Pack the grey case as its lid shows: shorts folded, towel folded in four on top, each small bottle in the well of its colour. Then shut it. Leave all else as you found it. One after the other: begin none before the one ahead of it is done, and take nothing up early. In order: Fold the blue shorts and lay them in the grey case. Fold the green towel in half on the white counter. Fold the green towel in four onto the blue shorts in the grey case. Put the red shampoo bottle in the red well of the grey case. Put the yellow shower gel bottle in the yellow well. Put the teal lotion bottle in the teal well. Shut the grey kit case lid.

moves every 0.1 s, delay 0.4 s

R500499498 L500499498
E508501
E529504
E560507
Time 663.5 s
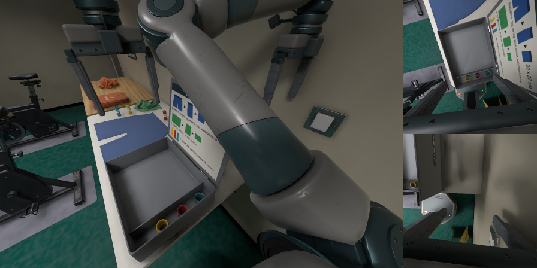C537 R564545355500600500585500552128e486499329 L452542335500600500585500552128e399491271 E468537

E593511
E623515
E645518
E657520
E657520
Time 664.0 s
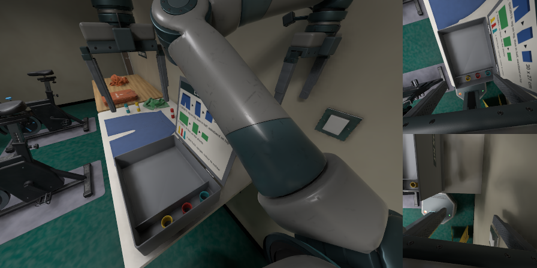C538 R580545345500600500592500540128e500499330 L467541341500600500592500540128e406490284 E476538

R499499499 E646518
E625515
E595512
E559507
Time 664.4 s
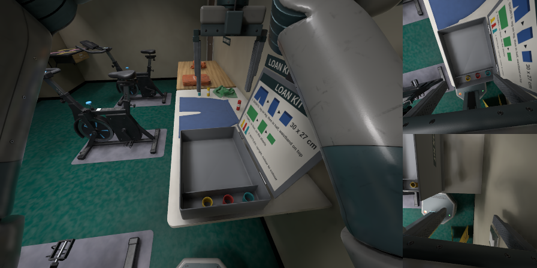C542 R631543281500600500598500482128e556498313 L535540340500600500598500482128e452489327 E510542

hold
hold
hold
hold
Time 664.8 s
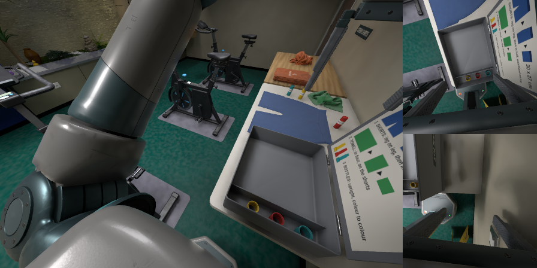C546 R640542210500600500577500436128e590496275 L585538309500600500577500436128e507487338 E539545

hold
hold
E501500
E516493
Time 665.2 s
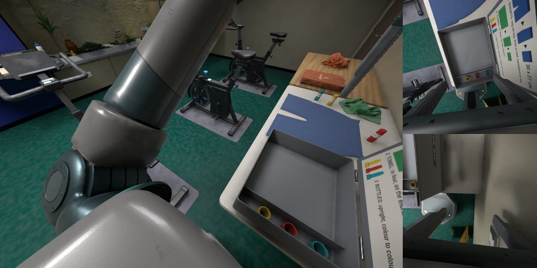C546 R638542201500600500573500431128e593496269 L590538304500600500573500431128e514487338 E543546

E544480
E579463
E609449
E624442
E622443
E601453
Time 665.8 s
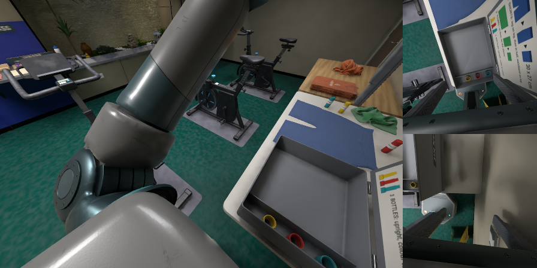C542 R633543182500600500563500422128e597497255 L599540290500600500563500422128e528489334 E551542

E566469
hold
hold
hold
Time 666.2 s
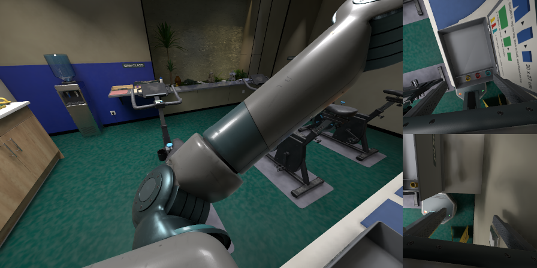C529 R595548123500600500519500402128e598503204 L616545234500600500519500402128e574494306 E579529

hold
hold
hold
hold
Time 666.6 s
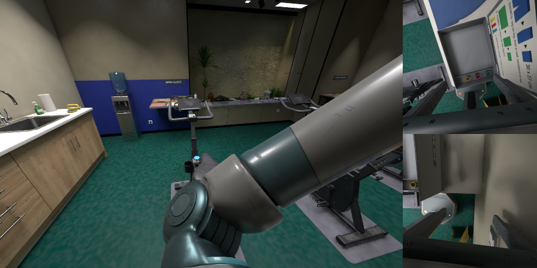C526 R582549112500600500507500400128e595504192 L616546220500600500507500400128e583495297 E586526

R499495501e501498501 L499496501e502498499
R499488501e501491501 L499489501e502491499
R499479501e501482501 L499479501e501482499
R498471501e501476500 L498471501e501476498
R498466501e500473500 L498466501e500473498
R498467501e500473499 L498467501e501474498
R499471500e501475500 L499471501e501475499
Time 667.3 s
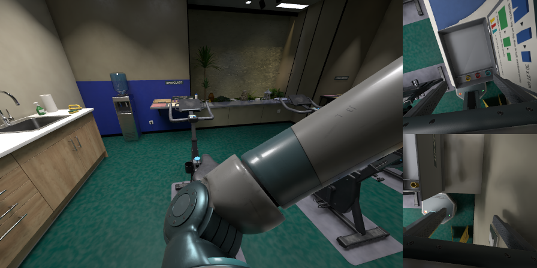C526 R582549112500600500507500400128e595504193 L616546220500600500507500400128e583495297 E586526

R499473500e501476500 L499473501e502476499
R499473500e501476500 L499474500e502476499
R498473501e501476501 L498474500e502476499
R498475501e502477501 L498476501e502476500
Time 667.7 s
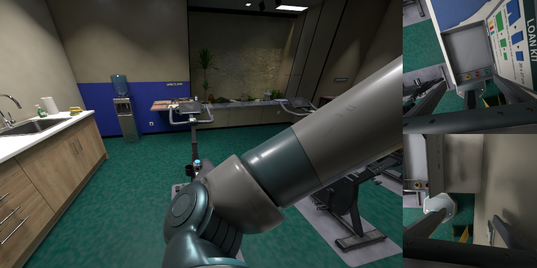C526 R582547112500600500507500400128e594503192 L616544220500600500507500400128e583494296 E586526

R498482501e503481502 L498482501e503479501
hold
L499496501
R499499501
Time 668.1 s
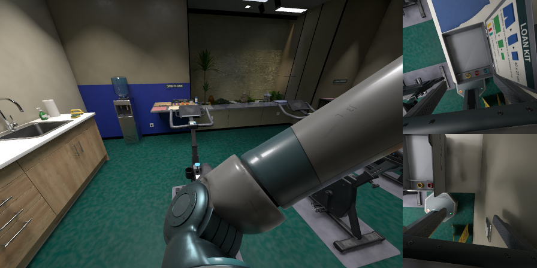C526 R582548112500600500507500400128e594503192 L616544220500600500507500400128e583494296 E586526

hold
hold
hold
B500500501
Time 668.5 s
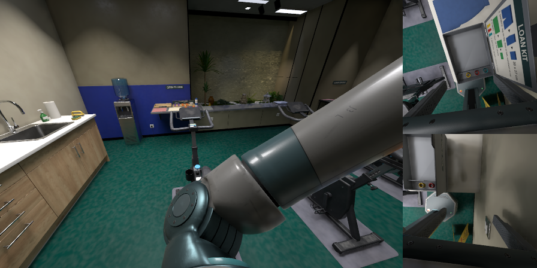C526 R582550112500600500507500400128e595504192 L616546220500600500507500400128e583495297 E586526

B499500506
B497501515
B495502526
B494503536
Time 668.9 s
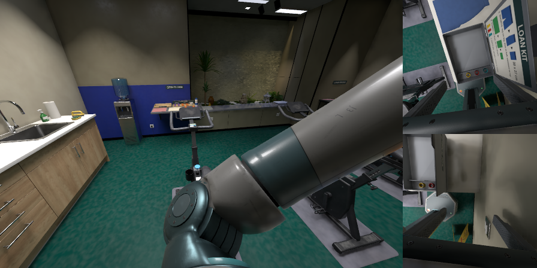C526 R582549112500600500507500400128e595504193 L616546220500600500507500400128e583495297 E586526

B492503545
B491503554
B489503562
B488504568
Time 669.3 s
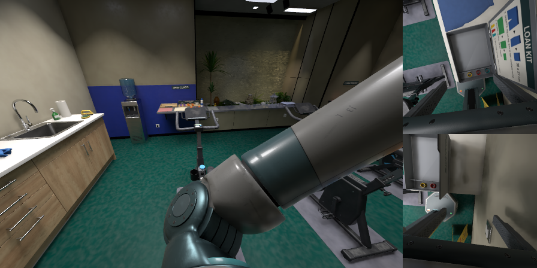C526 R582550112500600500507500400128e594504193 L616546220500600500507500400128e583495297 E586526

B487504574
B486505579
B485505583
B485505585
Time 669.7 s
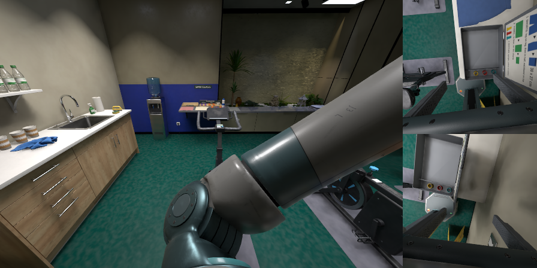C526 R582549112500600500507500400128e594504193 L616546220500600500507500400128e583495297 E586526

B485504586
B485505585
B485505584
B486505581
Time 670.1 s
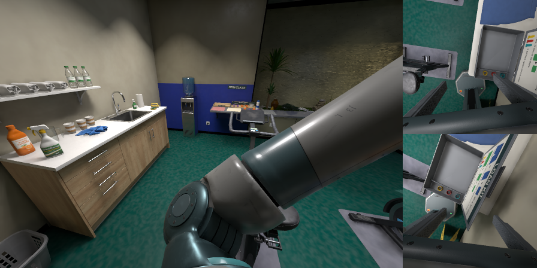C526 R582549112500600500507500400128e594504189 L616546220500600500507500400128e585495293 E586526

B486504578
B487504572
B488504566
B490504558
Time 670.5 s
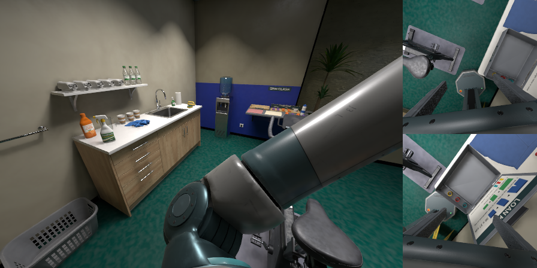C526 R582549112500600500507500400128e595504192 L616546220500600500507500400128e583495297 E586526

B491503550
B493502541
B495502532
B497501522
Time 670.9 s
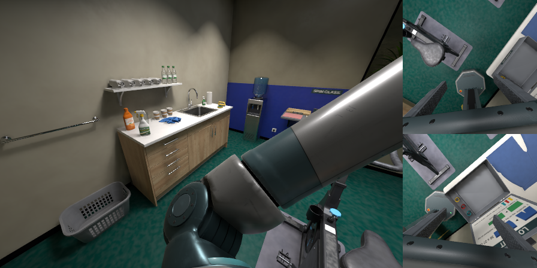C526 R582549112500600500507500400128e595504192 L616546220500600500507500400128e583495296 E586526

B498501512
hold
hold
hold
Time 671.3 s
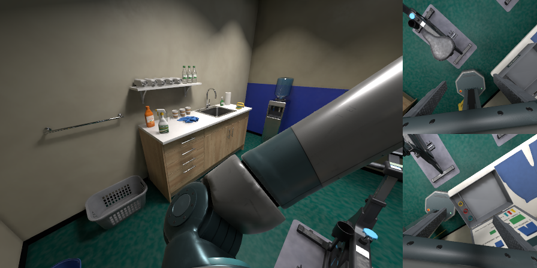C526 R582549112500600500507500400128e595504192 L616546220500600500507500400128e583495296 E586526

E493502
E475505
E448509
E417514
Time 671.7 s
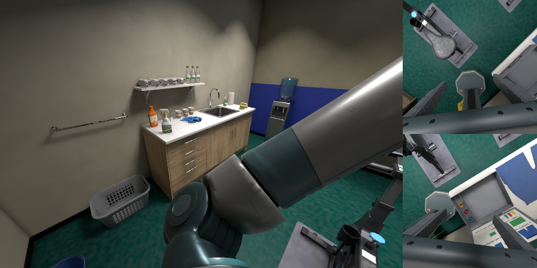C526 R582549112500600500507500400128e595504193 L616546220500600500507500400128e583495297 E586526

E387519
E362524
E344527
E332529
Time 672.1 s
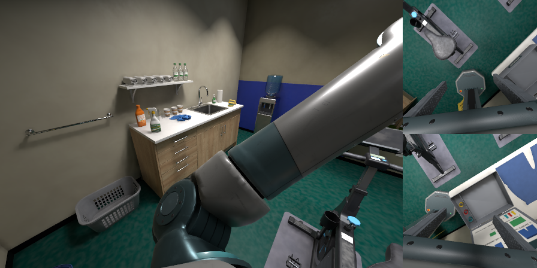C528 R600549127500600500523500403128e599503209 L616545239500600500523500403128e571494309 E577527

E328529
E331529
E342527
E360524
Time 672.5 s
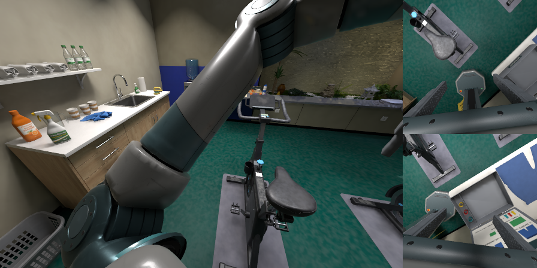C534 R639546202500600500574500433128e592501269 L588543304500600500574500433128e511492336 E542533

E385520
E415515
E449509
hold
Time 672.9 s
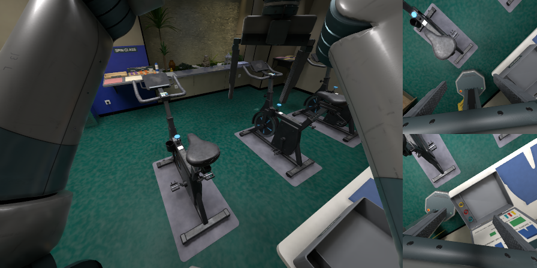C540 R624544296500600500600500494128e546498319 L521540344500600500600500494128e441489320 E503540

hold
hold
hold
hold
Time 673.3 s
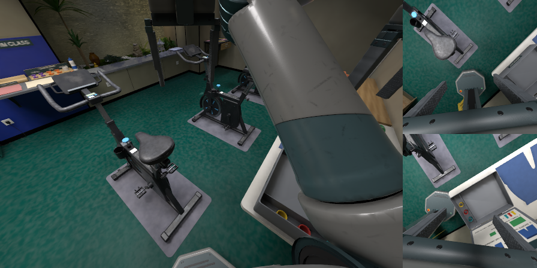C543 R600543330500600500597500523128e518497329 L487539346500600500597500523128e417488300 E486543

hold
B500500501
B500504503
B499512506
B498523510
B498533515
B497542520
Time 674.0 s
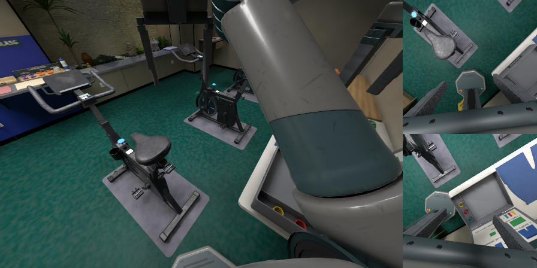C543 R599543331500600500597500524128e516497329 L486539345500600500597500524128e416488299 E486543

B496550524
B495557527
B495563529
B495568532
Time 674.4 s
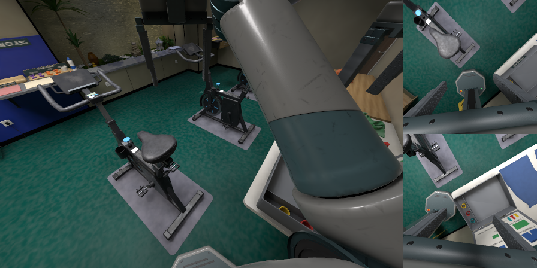C543 R598543330500600500597500524128e511497328 L485539345499600500597501524128e411488297 E486543

B494571534
B494573535
B494573535
B494572534
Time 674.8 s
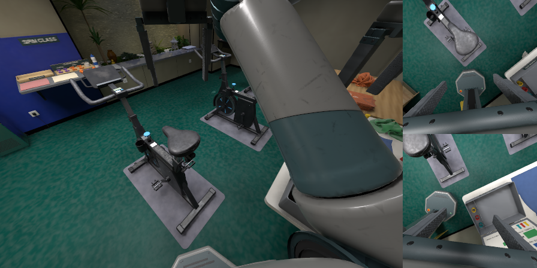C543 R598543330500600500597500524128e512497328 L486539345500600500597500524128e411488297 E486543

B494569533
B494566531
B495560529
B496554525
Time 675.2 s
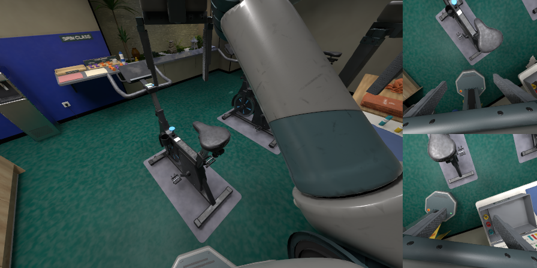C543 R599542330500600500597500524128e513497328 L486539345500600500597500524128e412488297 E486543

B497546522
B497538518
B498528514
B499518509
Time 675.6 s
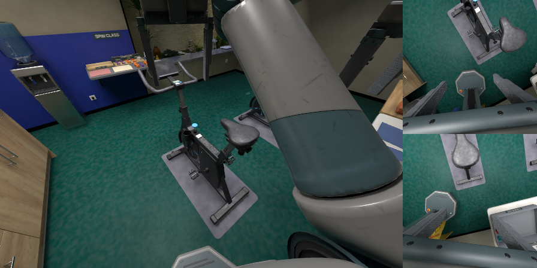C543 R599542330500600500597500524128e515497329 L486539345500600500597500524128e414488298 E486543

B500509504
B502504502
B507504502
B513507505
